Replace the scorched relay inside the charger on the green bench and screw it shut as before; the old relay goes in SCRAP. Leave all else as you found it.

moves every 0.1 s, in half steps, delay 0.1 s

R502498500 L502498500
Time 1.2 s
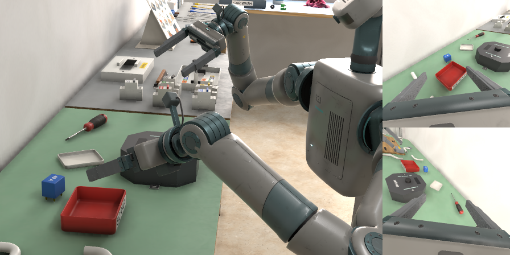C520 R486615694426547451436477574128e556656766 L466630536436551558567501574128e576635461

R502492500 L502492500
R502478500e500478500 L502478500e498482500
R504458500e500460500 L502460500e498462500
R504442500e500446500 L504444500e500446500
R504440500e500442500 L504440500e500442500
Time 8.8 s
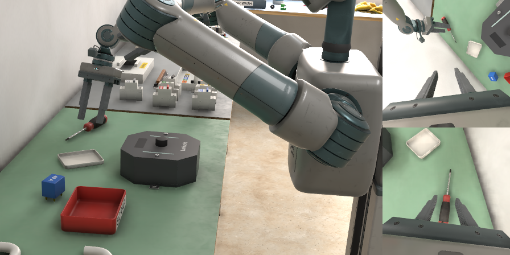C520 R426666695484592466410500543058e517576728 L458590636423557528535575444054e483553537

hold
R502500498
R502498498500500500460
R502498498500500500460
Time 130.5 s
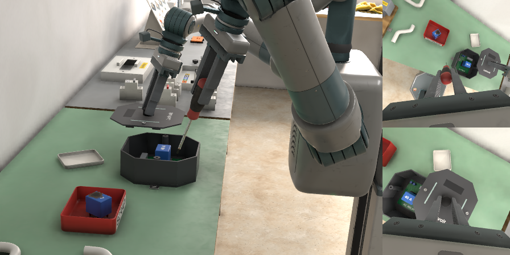C520 R475641652470595492473500596030e524586736 L508603573471594517458471586028e529525477

R546500371
R546502373e406466399
R542506379e412468398
R535518404e429482413
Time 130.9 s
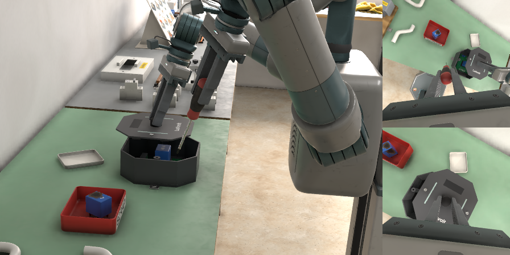C520 R481642632470595492473499596030e509580721 L508603572471594517458471586028e529525477

R525528431
R517526464
R509516485498500500500
hold
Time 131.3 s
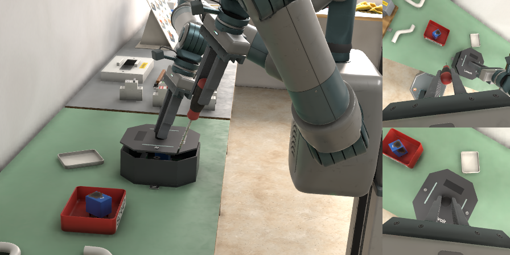C520 R484646623470595492473500596030e502580713 L508603572471594518458471586028e529525477

hold
hold
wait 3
R502498502
hold
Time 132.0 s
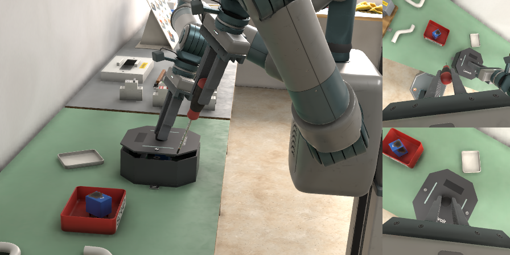C520 R484646623470595491473500596030e502581713 L508603572471594518458471586028e529525477

hold
hold
R502504500
R502508500
R502510500
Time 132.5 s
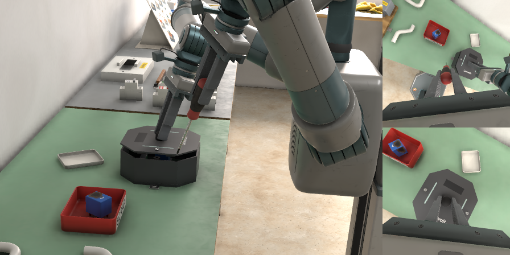C520 R484647623470595491473500596030e502581713 L508603572471594518458471586028e529525477

hold
hold
hold
hold
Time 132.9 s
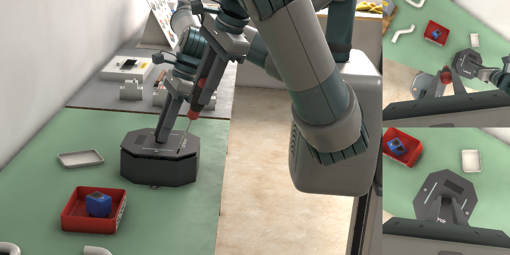C520 R484648623470595491473500596030e502582713 L508603572471594518458471586028e529525477

R502500500
R502502500
R502506500
R502506500
R502508500
R502508500
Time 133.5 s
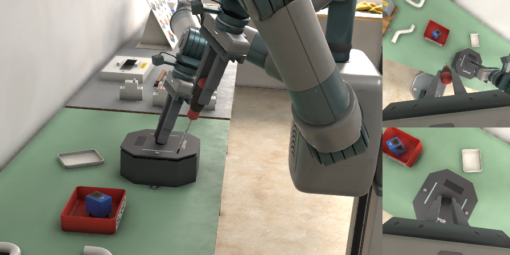C520 R484649623470595492473500596030e502583713 L508603572471594518458471586028e529525477

hold
hold
hold
R504504500
R506504499
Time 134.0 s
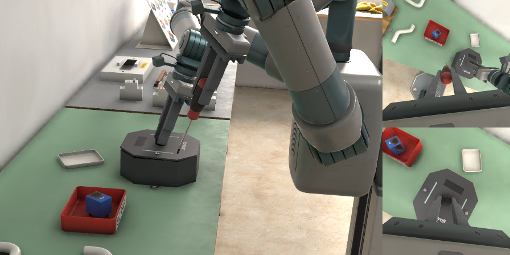C520 R484650623469595492473499596030e502583713 L508603572471594518458471586028e529525477

R508504499
R510504499
R510504499
hold
R504498500
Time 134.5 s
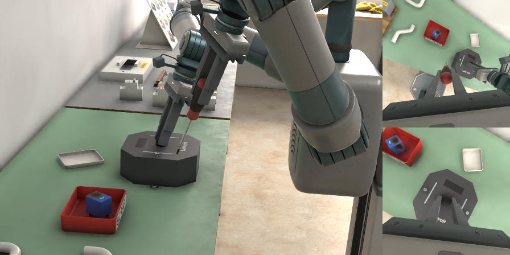C520 R484650623470595491473500596030e502583713 L508603572471594517458471586028e529525477

R502498500500500500500
hold
hold
hold
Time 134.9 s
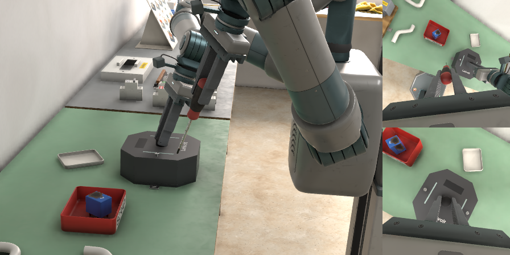C520 R484650623470595491473500596030e502584713 L508603572471594518458471586028e529525477

hold
R502500500500500500527
hold
hold
hold
